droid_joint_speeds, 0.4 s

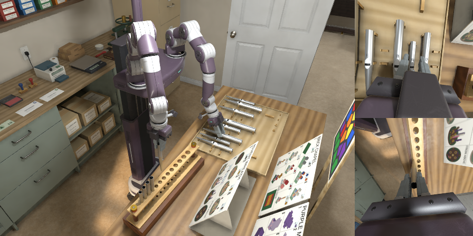R joints 42 31 12 105 -2 33 52, 347 -452 332, -1 -1 -100, 100 -5 -1, 18. L joints -28 58 46 71 22 -26 1, 467 17 85, 49 -7 -87, -8 -100 4, 29. Torso joints 974. Base. Camera 810 -1109 1147, -38 67 -63, 87 49 0

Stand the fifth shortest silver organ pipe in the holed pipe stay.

[0.17, 0.25, -0.08, -0.36, -0.05, 0.09, -0.38, 0.90, -0.01, 0.17, -0.24, -0.01, 0.48, 0.18, -0.36, 0.69, 0.000, 0.000, 0.000, 0.000]
